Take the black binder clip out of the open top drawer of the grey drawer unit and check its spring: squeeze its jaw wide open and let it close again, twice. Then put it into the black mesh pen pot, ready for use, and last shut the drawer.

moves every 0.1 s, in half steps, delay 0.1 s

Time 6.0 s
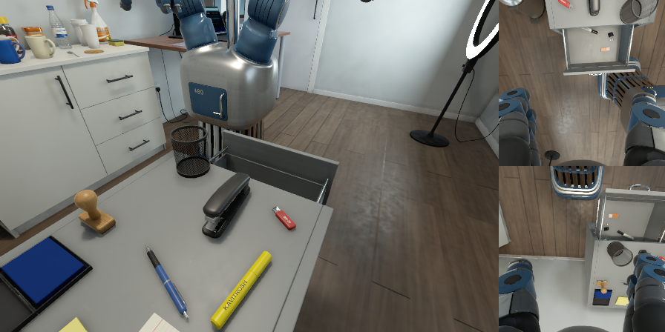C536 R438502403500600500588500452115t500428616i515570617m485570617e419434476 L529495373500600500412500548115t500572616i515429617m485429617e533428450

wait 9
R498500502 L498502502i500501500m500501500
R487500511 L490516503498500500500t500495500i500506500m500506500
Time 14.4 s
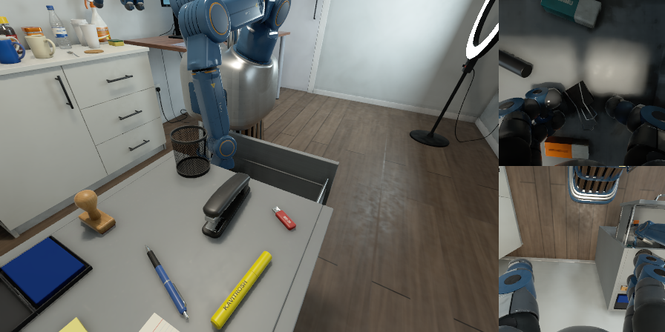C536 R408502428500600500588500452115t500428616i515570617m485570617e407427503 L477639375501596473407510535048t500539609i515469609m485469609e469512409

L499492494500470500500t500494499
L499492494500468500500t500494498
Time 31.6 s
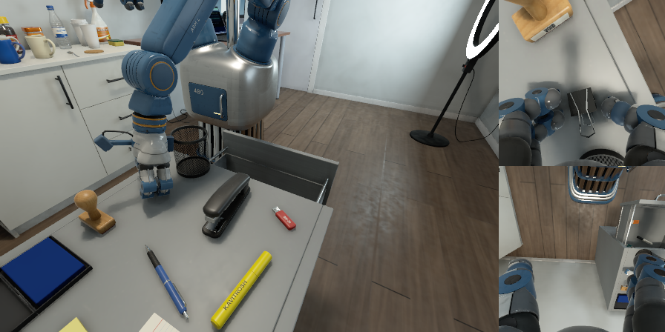C536 R408502428500600500588500452115t500428616i515570617m485570617e407427503 L445581339485596478442510581042t500533608i515468609m485468609e487482403

hold
Lt500496501i500505500m500506500
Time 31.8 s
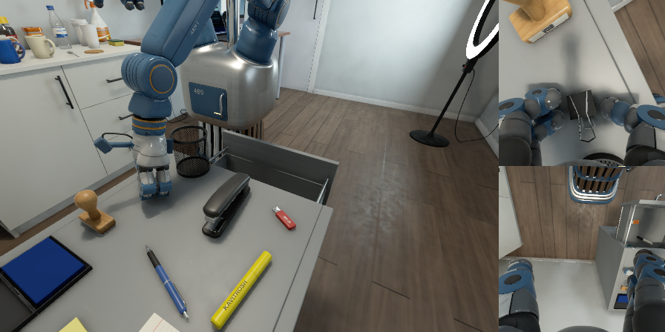C536 R408502429500600500588500452115t500428616i515570617m485570617e407427503 L444582338485596478442510581042t500532607i515468609m485468609e486483403

Lt500490501i500511500m500511500
Lt500489501i500511500m500511500
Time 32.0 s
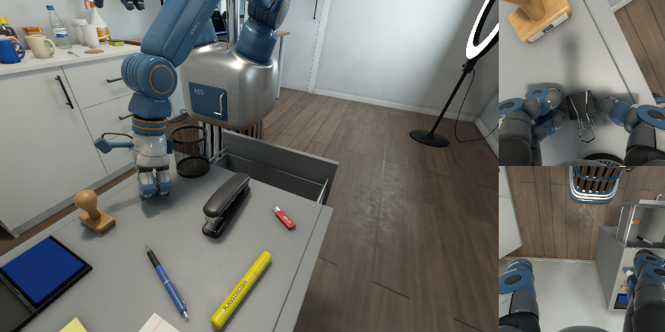C536 R408502428500600500588500452115t500428616i515570617m485570617e407427503 L444582338485596478442510581040t500532607i515469609m485469609e486483403

Lt500499500i500502499m500502499
Lt500498499i500503498m500504498
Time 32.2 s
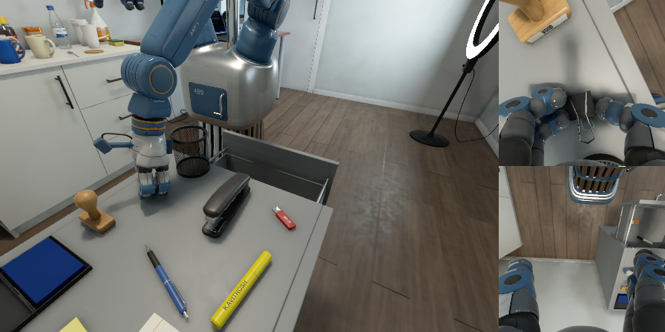C536 R408502428500600500588500452115t500428616i515570617m485570617e407427503 L444582338485596478442510581027t500525607i515476610m485476610e486483403

Lt500496497i500504497m500506496
Lt500495497
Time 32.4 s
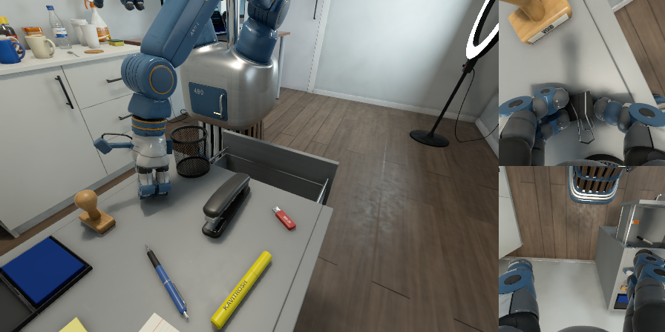C536 R408502428500600500588500452115t500428616i515570617m485570617e407427503 L444582338485596478442510581026t500525607i515477609m485475610e486483403

Lt500494497i500504498m501506497
Lt500495498i500503499m501507497
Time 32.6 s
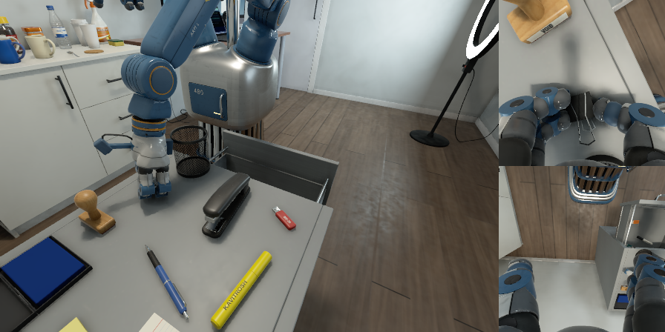C536 R408502428500600500588500452115t500428616i515570617m485570617e407427503 L444582338485596478442510581023t500524606i515479607m484476609e486484403

hold
Lt500498500i500499501m501505498
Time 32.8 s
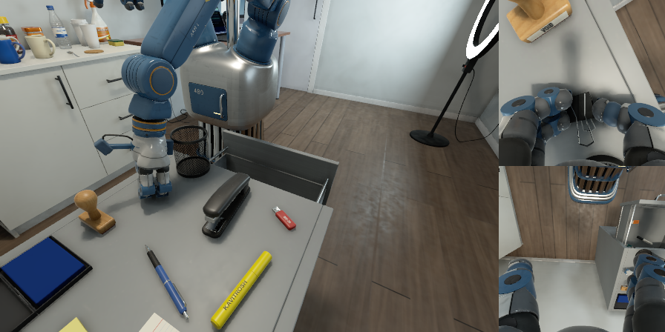C536 R408502428500600500588500452115t500428616i515570617m485570617e407427503 L444582338485596477442510581021t500523605i515481607m484476609e486484403

L500492500i500500501m501506498
L500476500t500497499m502507497
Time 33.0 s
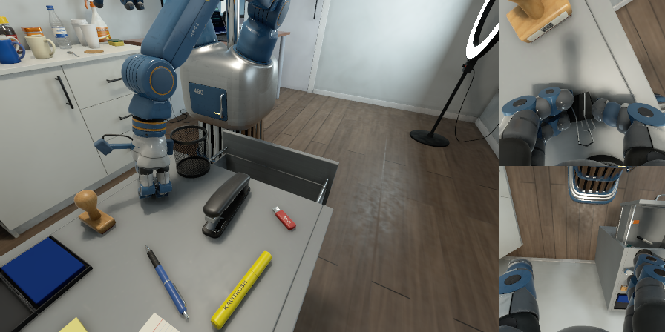C536 R408502428500600500588500452115t500428616i515570617m485570617e407427503 L444582338485596477442510581021t500523606i515482607m484476609e486483403

L500456500498500500500e511468505
L500444502496500502500t500499500i500498501m502505498e515456509
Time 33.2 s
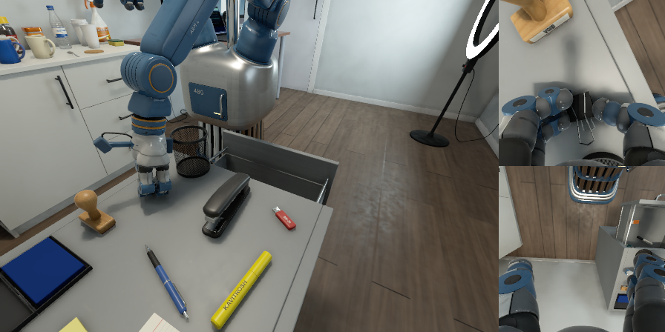C536 R408502428500600500588500452115t500428616i515570617m485570617e407427503 L444580338485596477442510581022t500523606i515481607m484476610e486482403

L502428502494500505500m502504498e517444514
L500410500493500507500e522432522
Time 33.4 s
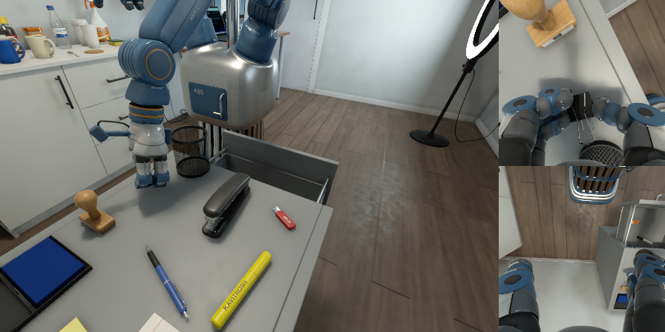C536 R408502428500600500588500452115t500428616i515570617m485570617e407426503 L444574338485596476442511581022t500523607i515481607m484476610e488477404

L505398506489500509500e531420527
L512394515487500511500e540412536
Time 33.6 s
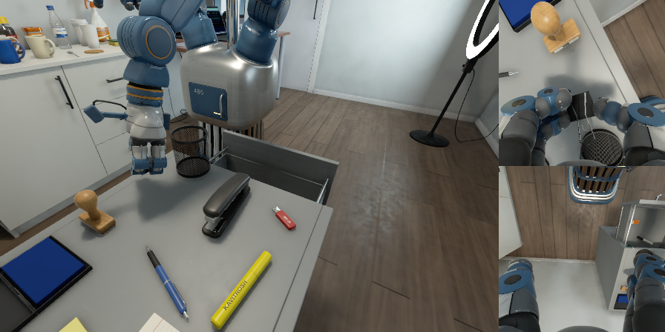C536 R408503428500600500588500452115t500428616i515570617m485570617e407427503 L445565338482595473442512580023t500524607i515480608m484476610e490470406

L529412533483500514500
L552446559481500516500
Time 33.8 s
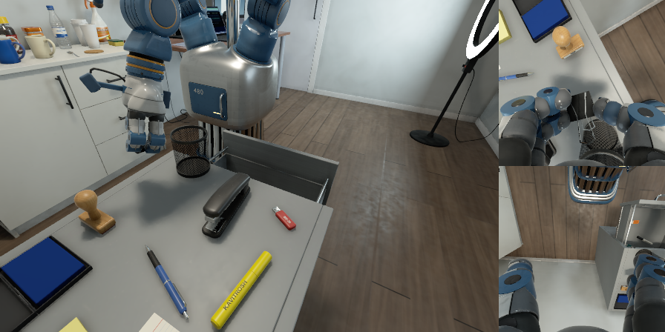C536 R408502428500600500588500452115t500428616i515570617m485570617e407426502 L446553340478592468441513580023t500524607i515480608m485476610e495460410

L566476574481502516500
L566494576483502514500
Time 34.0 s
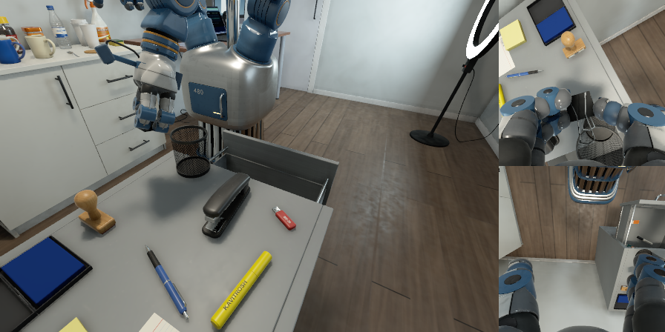C536 R408502428500600500588500452115t500428616i515570617m485570617e407426502 L451547346473588462440516579024t500524607i515480608m485476610e500450416

L550508561489500511500i500501500
L530520535495500507500
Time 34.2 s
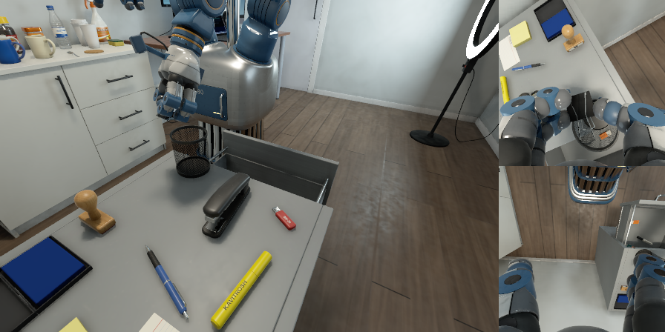C536 R408502428500600500588500452115t500428616i515570617m485570617e407426502 L458546354468584456440518578024t500524607i515480608m485476610e504443422

L514522515498500502500
L505512506
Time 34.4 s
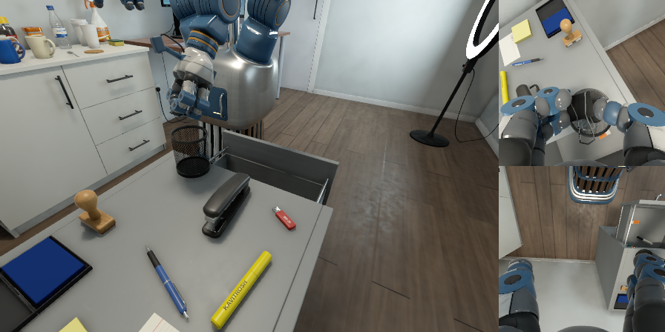C536 R408502428500600500588500452115t500428616i515570617m485570617e407426502 L462547359465582454439518577023t500524607i515480608m485476609e505441423

hold
Lt500497499m502505498
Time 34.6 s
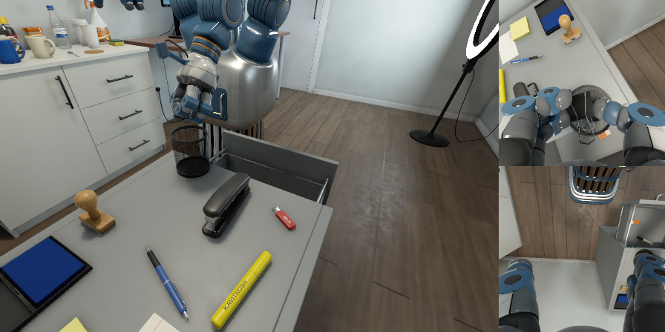C536 R408502428500600500588500452115t500428616i515570617m485570617e407426503 L462549359465581454439518577023t500524607i515480608m485476609e505442423

hold
L502506500
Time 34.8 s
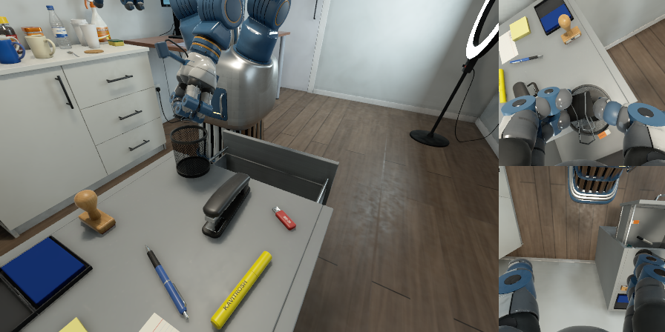C536 R408502428500600500588500452115t500428616i515570617m485570617e407426503 L462549359465581454439518577023t500524607i515480608m485476610e505442423

L500514500
L500520500
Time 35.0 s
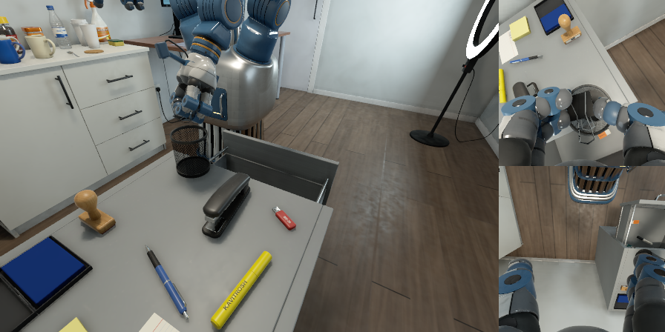C536 R408502428500600500588500452115t500428616i515570617m485570617e407426503 L463550359465581454439518577023t500524607i515480608m485476610e505442423

L500524500
L500524500
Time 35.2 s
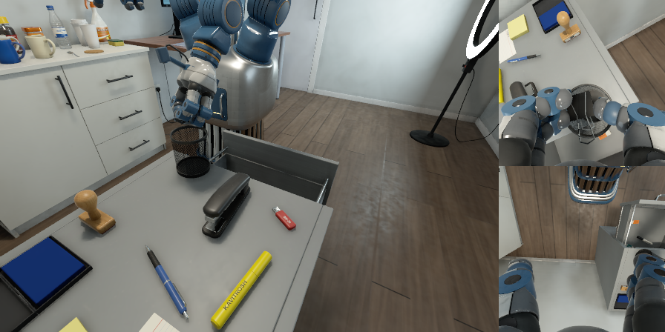C536 R408502428500600500588500452115t500428616i515570617m485570617e407426503 L462552359465581454439518577023t500524607i515480608m485476610e504443421

L500522500
L500516502t500499499m500502499
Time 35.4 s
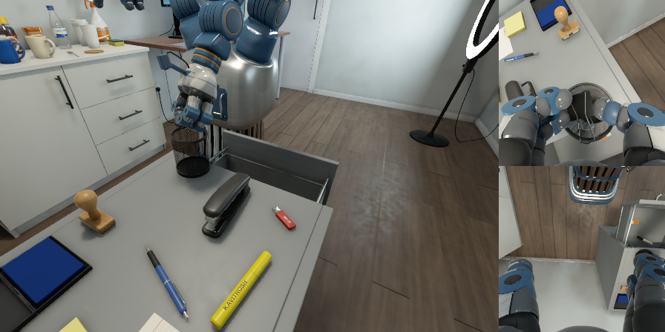C536 R408502428500600500588500452115t500428616i515570617m485570617e407426503 L462555359465582454439518577023t500524607i515480608m485476610e502445420

Lt500500499m500501500
Lt500501500i500499500m500499500
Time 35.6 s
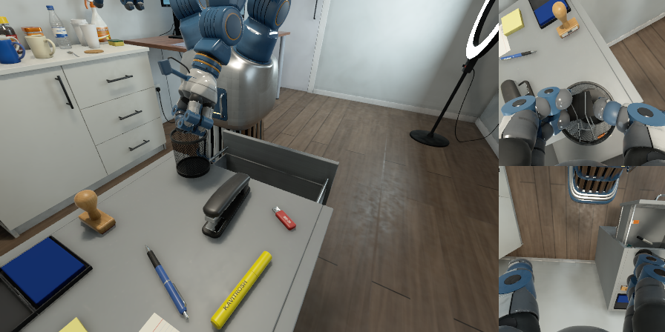C536 R408502428500600500588500452115t500428616i515570617m485570617e407426503 L462557359465582454439518577023t500524607i515480608m485476610e502446419

Lt500502500i500498500m500498500
Lt500502500i500497500m500498499
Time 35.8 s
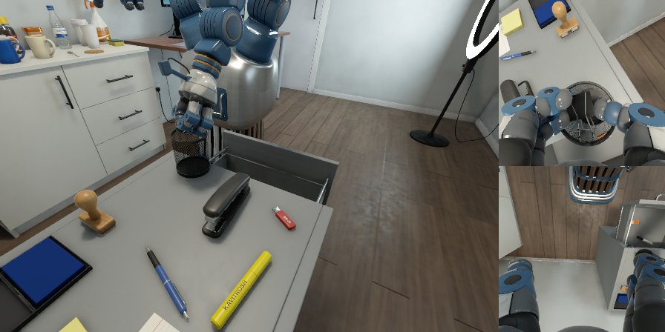C536 R408502428500600500588500452115t500428616i515570617m485570617e407426503 L462557359465581454439518577024t500525607i515480608m485475610e501446419

Lt500503500i500496500m500497499
Lt500505501i500493501m500495500
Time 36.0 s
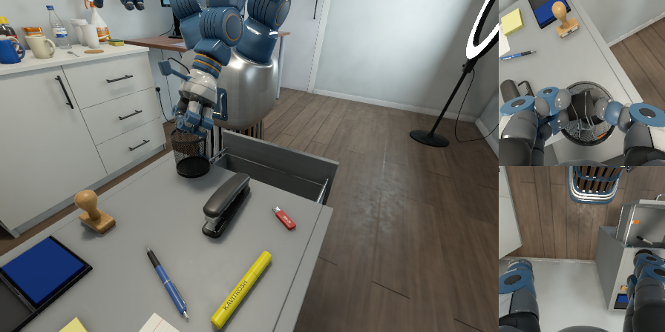C536 R408502428500600500588500452115t500428616i515570617m485570617e407426503 L462557359465582454439518577027t500526607i515479608m485474610e501446419

Lt500504500i500493501m500497500
Lt500503500
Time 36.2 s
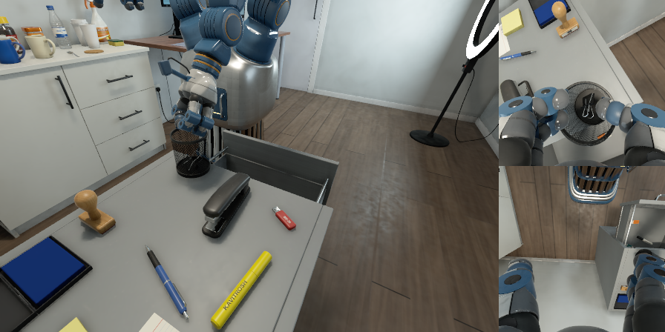C536 R408502428500600500588500452115t500428616i515570617m485570617e407426503 L462557359465582454439518577031t500528608i515476608m485472609e501446419

hold
hold
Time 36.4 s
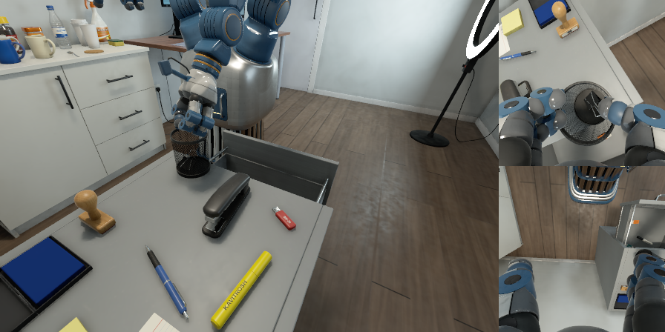C536 R408502428500600500588500452115t500428616i515570617m485570617e407426503 L462557359465582454439518577036t500530608i515473609m485471610e501446419

Li500499500
L500500500
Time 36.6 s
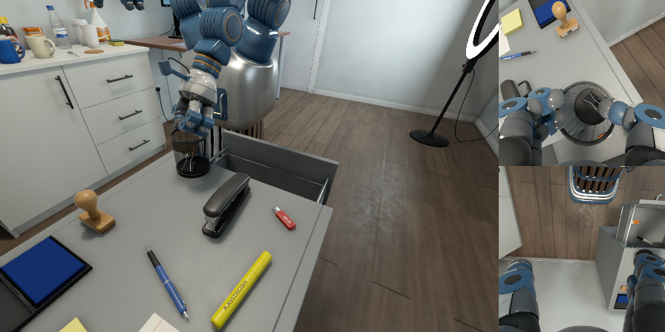C536 R408502428500600500588500452115t500428616i515570617m485570617e407426503 L462557359465582454439518577037t500531608i515471609m485471609e501446419

hold
hold
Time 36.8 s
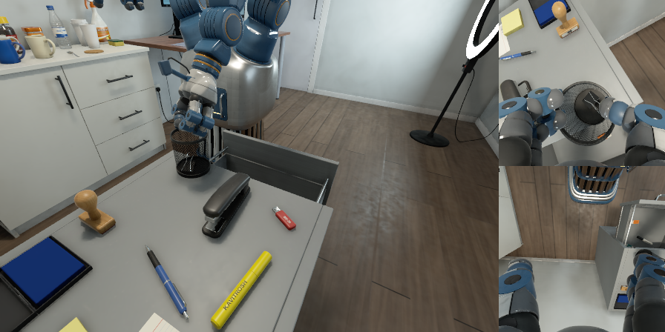C536 R408502428500600500588500452115t500428616i515570617m485570617e407426503 L462557359465582454439518577037t500531608i515471609m485471609e501446419

L500480500
L504458504
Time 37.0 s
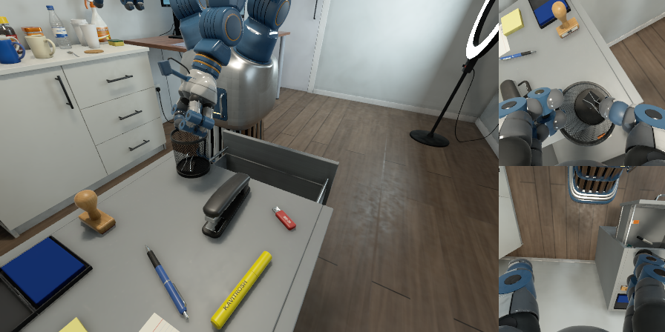C536 R408502428500600500588500452115t500428616i515570617m485570617e407426503 L462557359465582454439518577037t500531608i515471609m485471609e501446419

L525448514498498502500
L551454527498494504500t500498500i500502500m500503500
